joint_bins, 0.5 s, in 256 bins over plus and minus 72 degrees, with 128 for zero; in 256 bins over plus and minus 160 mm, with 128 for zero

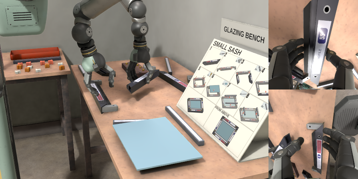R joints 94 6 -124 138 -75 -35 41, 318 -82 107, 29 0 -96, -96 -2 -29, 50, tips 0 -34 145, 23 33 146, 0 33 147, -23 33 147. L joints 96 9 -126 89 -55 6 -56, 522 48 75, 1 0 -100, 69 -72 1, 49, tips 0 35 144, 23 -31 147, 0 -31 147, -23 -31 146. Torso joints 807. Base. Camera 84 -1267 548, 28 89 -35, 95 -30 -1

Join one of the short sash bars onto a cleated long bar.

128 128 128 128 128 129 128 102 128 128 128 128 128 128 128 128 128 128 128 128 125 100 128 103 127 140 74 69 128 128 128 128 128 128 128 128 128 128 128 128 127 128 128 128
